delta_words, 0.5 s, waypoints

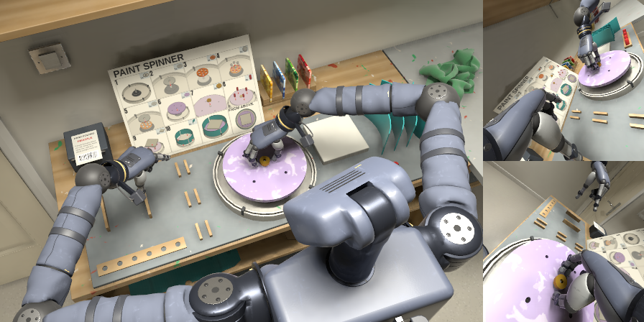R 34 1101 784, 0 100 0, -98 0 -18, 38, tips 15 20 124, 24 73 125, 7 74 125, -10 40 66, -21 40 59. L -255 1019 681, 13 97 21, -52 25 -82, 72, tips 15 13 123, 16 -105 124, 6 -43 74, -10 -40 67, -21 -39 60. Base. Camera 1199, -2 82 58, 100 3 0

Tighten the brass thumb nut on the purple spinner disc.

R left 1 down 1 near 1 ccw 56t500499500i500501500m500499500r500500499l500500500 L left 1 open 1t500500500i500500500m500500500r500500500l501501501 B500500500
